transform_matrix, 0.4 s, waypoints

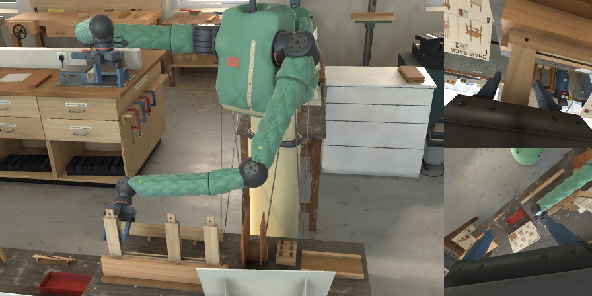R 640 -299 675, 0 0 -100, 0 100 0, 110. L 887 -114 168, 75 34 -56, -42 91 0, 68. Base. Camera 1814 1067 1231, -73 -53 -44, -57 82 -4
right matrix: -1.000 0.000 -0.002 0.640 0.000 1.000 0.000 -0.299 0.002 0.000 -1.000 0.675; gripper: 0.110
left matrix: -0.513 -0.415 0.752 0.887 -0.232 0.910 0.344 -0.114 -0.827 0.002 -0.563 0.168; gripper: 0.068
base: 0.000 0.000 0.000

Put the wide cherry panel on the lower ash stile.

right matrix: -1.000 0.000 -0.002 0.640 0.000 1.000 -0.002 -0.299 0.002 -0.002 -1.000 0.675
left matrix: -0.560 -0.414 0.718 0.840 -0.255 0.910 0.326 -0.115 -0.788 -0.001 -0.615 0.204
